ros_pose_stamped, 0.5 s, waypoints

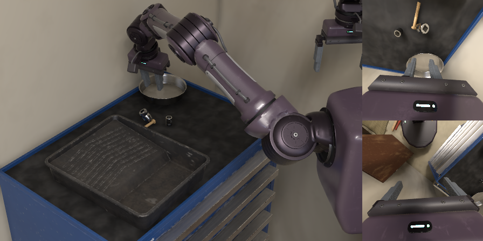R 375 17 1235, 0 0 -100, 0 100 0, 110. L 617 477 1055, 22 -15 -97, 56 83 0, 33. Camera -908 567 1998, 81 -9 -58, -10 -99 1
right_pose: {position: {x: 0.3748, y: 0.0165, z: 1.2351}, orientation: {x: 0.000, y: -1.000, z: 0.001, w: 0.001}}
right_gripper: {position: 0.1100}
left_pose: {position: {x: 0.6165, y: 0.4769, z: 1.0554}, orientation: {x: 0.292, y: 0.947, z: -0.040, w: 0.126}}
left_gripper: {position: 0.0334}

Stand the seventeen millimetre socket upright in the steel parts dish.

right_pose: {position: {x: 0.3756, y: 0.0167, z: 1.2348}, orientation: {x: 0.000, y: -1.000, z: 0.000, w: 0.000}}
left_pose: {position: {x: 0.5690, y: 0.4843, z: 1.0495}, orientation: {x: 0.513, y: 0.856, z: 0.033, w: -0.052}}
left_gripper: {position: 0.0550}
